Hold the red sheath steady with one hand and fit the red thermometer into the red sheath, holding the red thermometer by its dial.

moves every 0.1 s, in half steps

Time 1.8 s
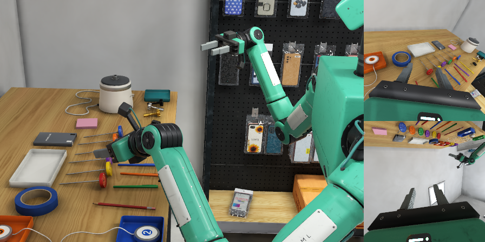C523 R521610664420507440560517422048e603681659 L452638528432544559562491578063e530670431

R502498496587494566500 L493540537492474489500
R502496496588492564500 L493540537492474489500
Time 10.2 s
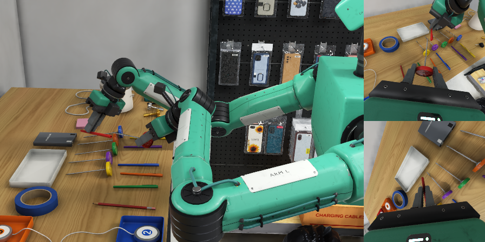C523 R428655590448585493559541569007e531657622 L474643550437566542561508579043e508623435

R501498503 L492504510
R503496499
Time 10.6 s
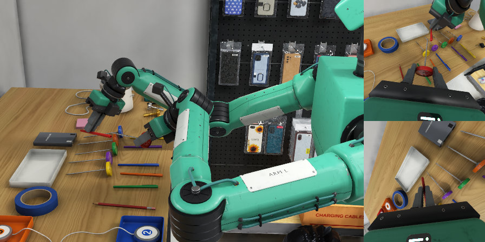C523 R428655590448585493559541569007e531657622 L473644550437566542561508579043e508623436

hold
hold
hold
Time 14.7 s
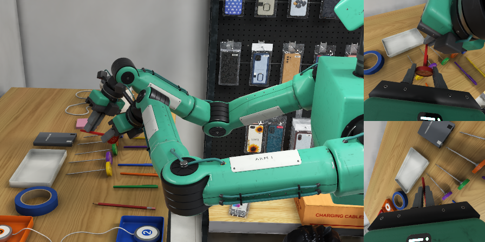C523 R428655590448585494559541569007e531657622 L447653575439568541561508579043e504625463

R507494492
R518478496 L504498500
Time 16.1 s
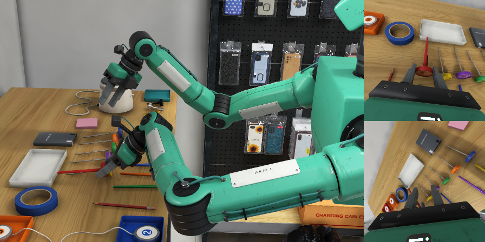C523 R441637600448585493559542569035e533653630 L442673555426567506508500600043e507637463

L503544495e498494504
L504530497e499496502
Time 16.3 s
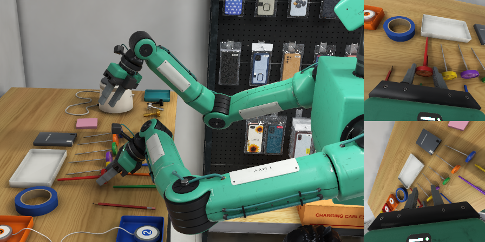C523 R441637600448585493559542569035e533653630 L442678555426568505508500600043e506636463

L503522499
hold
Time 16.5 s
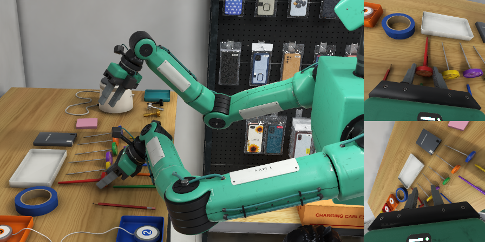C523 R441637600448585493559542569035e533653630 L442680555427568505508500600043e506637463

L501502498
hold
hold
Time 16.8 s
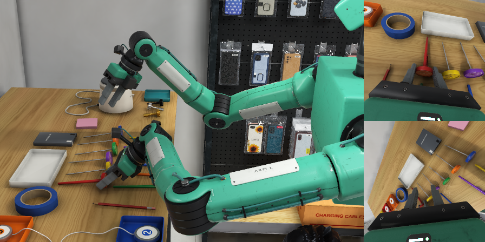C523 R441637600448585493559542569035e533653630 L442680555427568506508500600043e507637463

L503498499500498500511
hold
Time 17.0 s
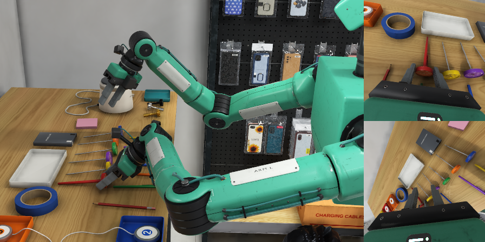C523 R441637600448585493559542569035e533653630 L442680555427568505508500600047e507637463

hold
hold
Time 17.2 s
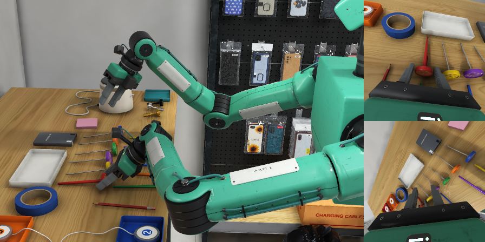C523 R441637600448585493559542569035e533653630 L442680555427568505507500600054e507637463

L504494497
L513474498
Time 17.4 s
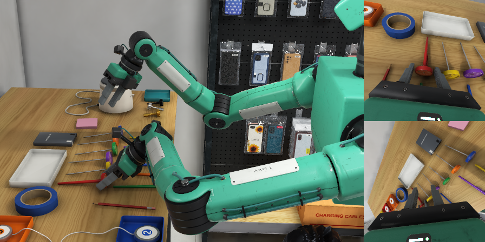C523 R441637600448585493559542569035e533653630 L442680555427568505507500600054e507637463

L523450496
L531428497
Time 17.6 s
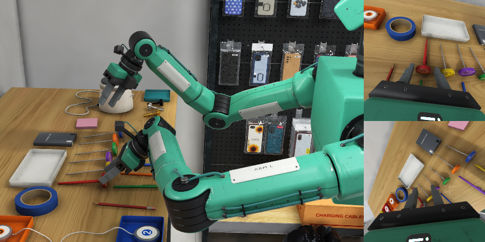C523 R441637600448585493559542569035e533653630 L445673555427568505507500600054e506635462

L537416495
L540414494
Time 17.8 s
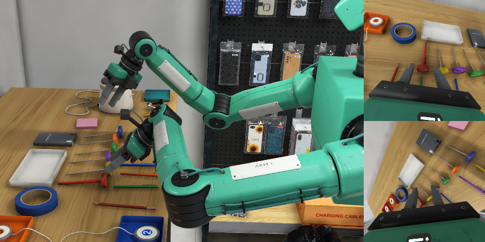C523 R441637600448585493559542569035e533653630 L449664555426568505507500600054e505631461

L534418496
L522450498
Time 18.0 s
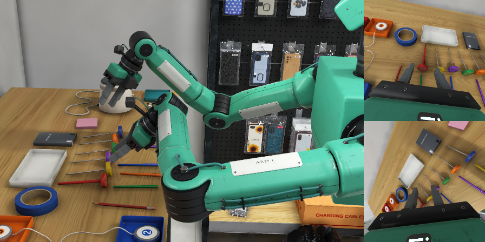C523 R441637600448585493559542569035e533653630 L452655555426568505507500600054e504627460

L508482498
hold
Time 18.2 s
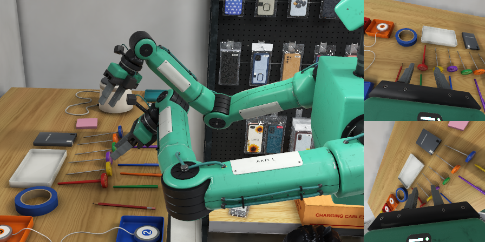C523 R441637600448585493559542569035e533653630 L453655554427568505507500600054e504626460

hold
L503498499
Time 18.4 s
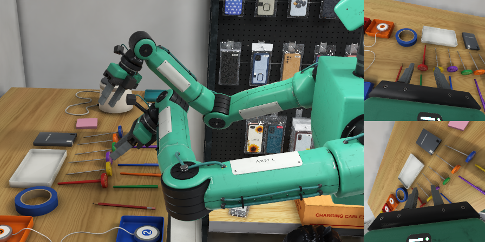C523 R441637600448585493559542569035e533653630 L453655554427568505507500600054e504626460

hold
hold
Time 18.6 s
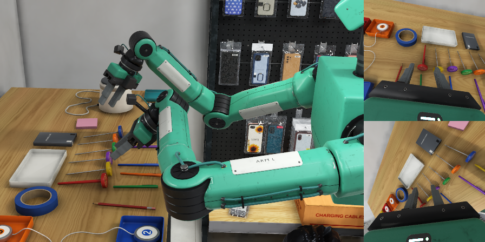C523 R441637600448585493559542569035e533653630 L453655554427568505507500600054e504626460

hold
hold
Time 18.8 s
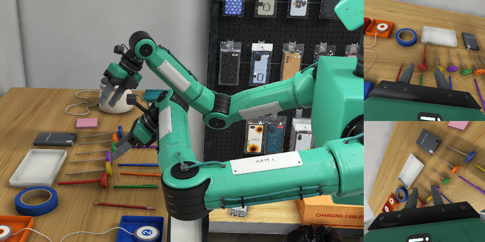C523 R441637600448585493559542569035e533653630 L453655554427568505507500600054e504626460

hold
hold
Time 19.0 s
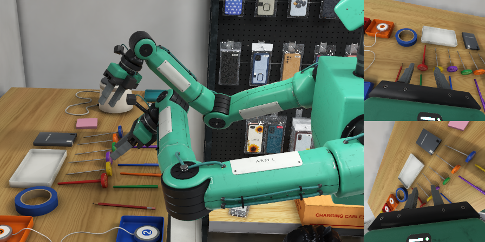C523 R441637600448585493559542569035e533653630 L453655554427568505507500600054e504626460

done
